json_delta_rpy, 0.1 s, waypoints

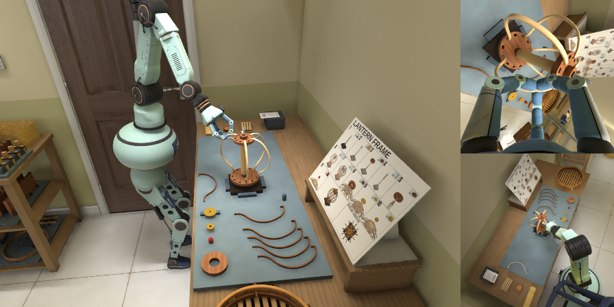R 359 -322 245, 56 -41 -72, 26 -74 62, 4, tips 0 -9 131, 6 2 131, -13 7 132. Base. Camera 314 -1455 851, 4 85 -52, 100 -7 -5

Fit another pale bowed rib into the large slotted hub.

{"arm": {"position": {"x": 0.0, "y": 0.0, "z": -4.1}, "grip": 0.00, "thumb": {"thumb_x": 0.0, "thumb_y": 3.7, "thumb_z": -2.6}, "index": {"index_x": -8.1, "index_y": -2.7, "index_z": -6.0}, "middle": {"middle_x": 10.0, "middle_y": -5.0, "middle_z": -6.2}}, "base": {"forward": 0.0, "left": -0.4, "turn_left": 0.0}}
